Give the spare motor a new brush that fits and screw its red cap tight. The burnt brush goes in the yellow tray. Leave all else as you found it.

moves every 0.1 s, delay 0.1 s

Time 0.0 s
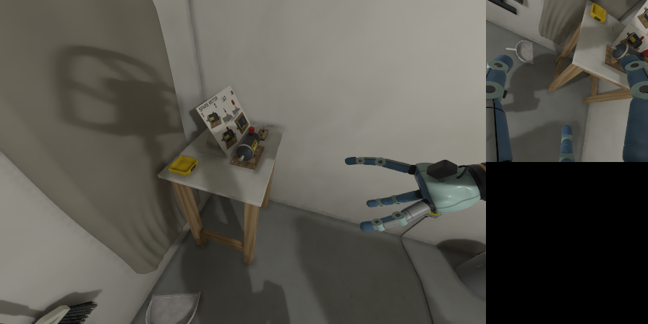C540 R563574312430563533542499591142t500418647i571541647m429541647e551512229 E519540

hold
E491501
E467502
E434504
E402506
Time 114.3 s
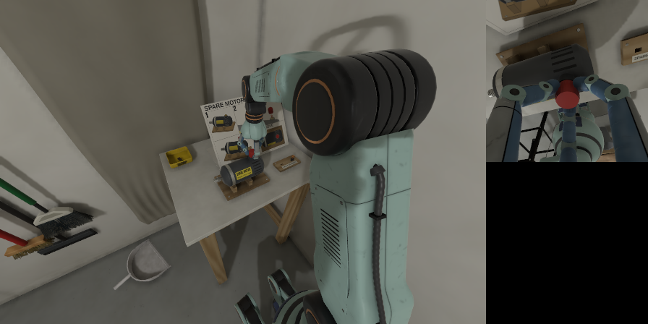C543 R504605379499600500596501471024t500480645i520507646m486513645e526521298 E468543

Rt500523487i467488479m525482481
Rt500508496i488496495m509492495
Rt500499500i501500500m499500500
Rt500497500i502501500m497501500
Rt500495500i503502500m496502500
Rt500482501i514511500m483507501
Rt500478501i518514500m478508501
Rt500484500i514511500m483506501
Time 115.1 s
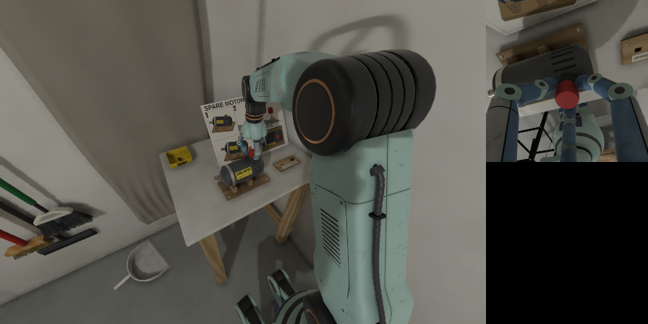C543 R504606379499600500595500470045t500468646i528513646m476517646e526521298 E468543

Rt500494500i506506500
Rt500499500
R500498500
R500491500m499500500
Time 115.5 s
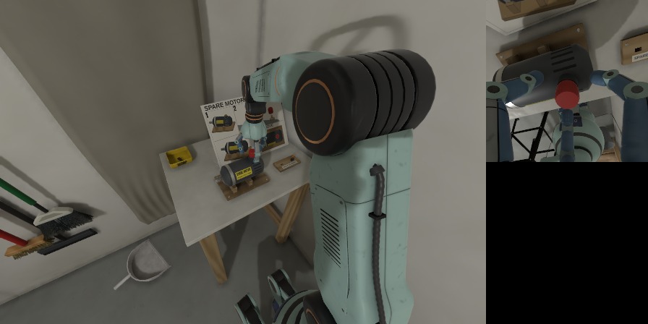C543 R504606379499600500595500470069t500457646i537521646m464522646e526521298 E468543

R500483500
R501476499
R501472497502500500500
R502470494507500502500
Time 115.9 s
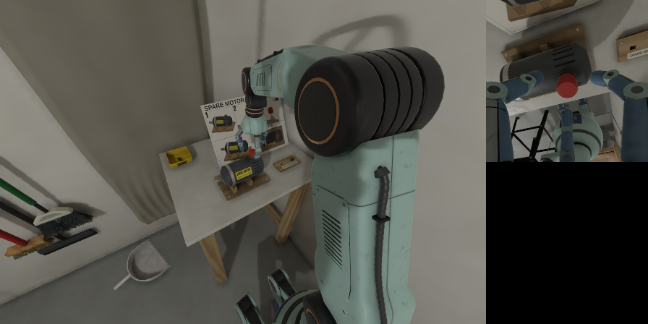C543 R504595378499600501595501470070t500457646i537521646m463522646e527519295 E468543

R502472491511500503500
R503475490512500503500
R503479491510500503500
R502483493508500503500
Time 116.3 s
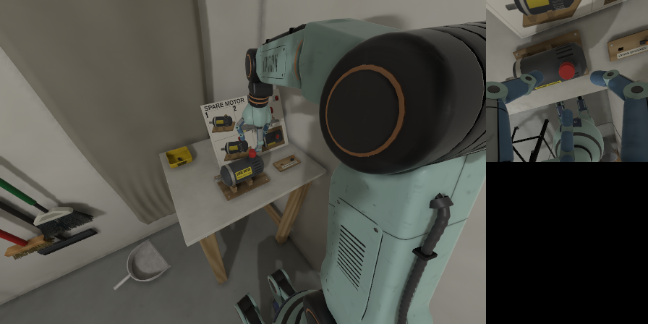C543 R505586375495599516595509471070t500457646i537521646m463522646e531514281 E468543

R501487495506500502500
R501493497
R500498499501500500500
R500501501
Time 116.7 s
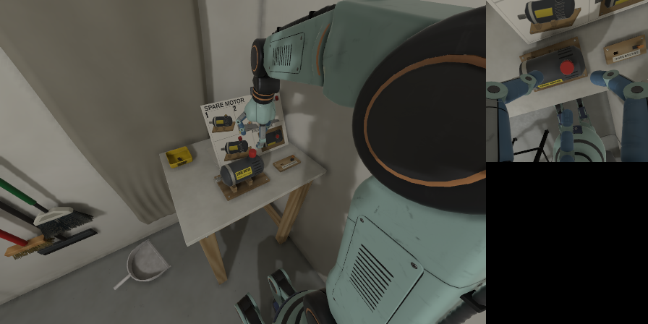C543 R506581373493597523595514472070t500457646i537521646m463522646e532512276 E468543

hold
R500500500
hold
hold
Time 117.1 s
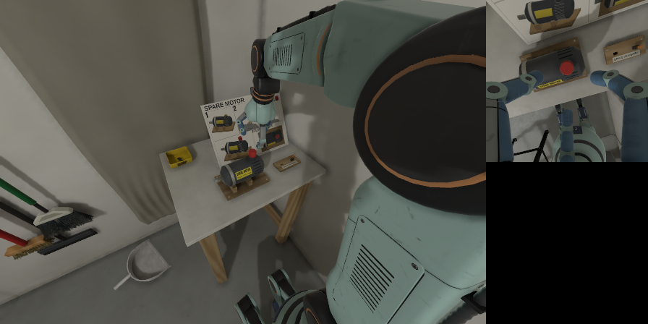C543 R506581374493597523595514472070t500457646i537521646m463522646e532512276 E468543

hold
hold
hold
hold
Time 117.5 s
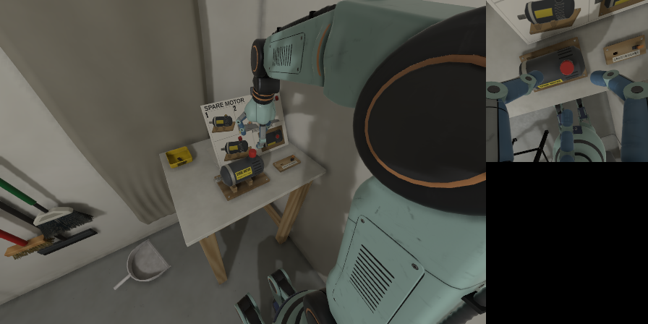C543 R506581374493597523595514472070t500457646i537521646m463522646e532512276 E468543

hold
hold
hold
hold
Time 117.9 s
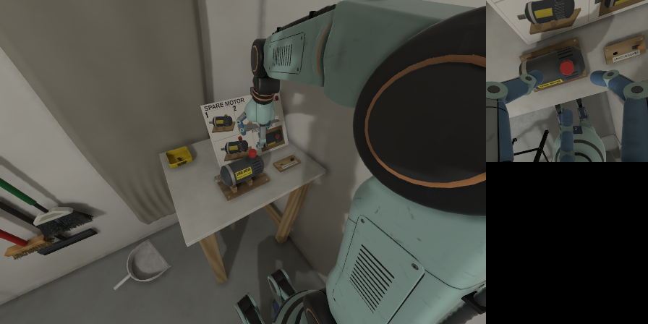C543 R506581374493597523595514472070t500457646i537521646m463522646e532512276 E468543

done
